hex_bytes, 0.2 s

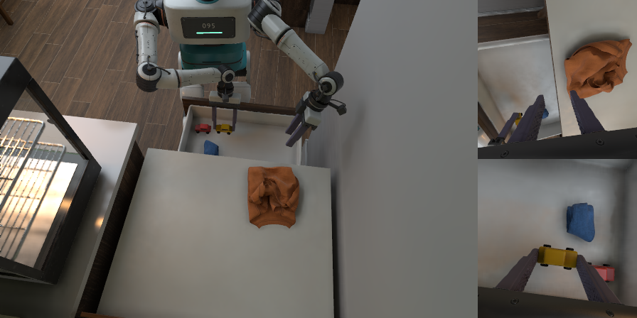R -49 1169 834, -4 94 -33, -99 0 12, 74. L 198 949 633, -35 93 -14, -8 -17 -98, 50. Base. Camera 1829, 1 87 50, 100 -1 0

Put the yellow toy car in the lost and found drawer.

77B7F79438008008007308008008008008008009B4800800800
